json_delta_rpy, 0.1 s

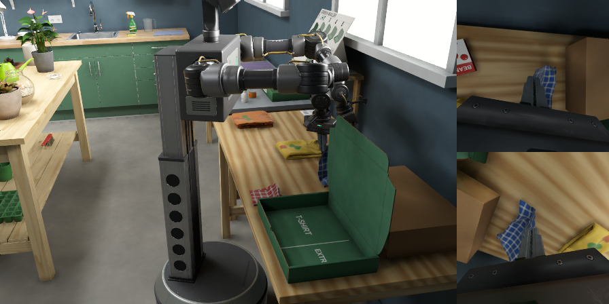R 500 -62 974, 9 9 -99, -91 40 -4, 2. L 637 59 971, 43 -8 -90, 11 -98 14, 2. Base. Camera 459 -1657 1658, -19 89 -41, 98 20 -2

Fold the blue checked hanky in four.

{"right": {"position": {"x": 1.9, "y": -0.3, "z": 6.1}, "rotation": {"roll": -0.7, "pitch": -0.4, "yaw": 1.4}, "grip": 0.00}, "left": {"position": {"x": -4.4, "y": 4.6, "z": 6.6}, "rotation": {"roll": -0.9, "pitch": 0.5, "yaw": 3.5}, "grip": 0.00}}
